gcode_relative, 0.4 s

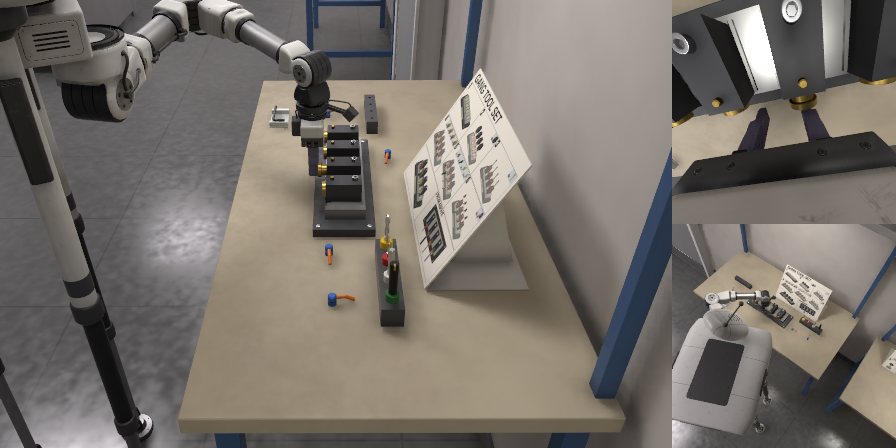R 649 -54 928, 0 0 -100, -43 -90 0, 44. Base. Camera 181 -1166 1610, 35 74 -57, 90 -43 0

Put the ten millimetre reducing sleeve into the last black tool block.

G91 G1 X10.5 Y-5.5 Z0.0
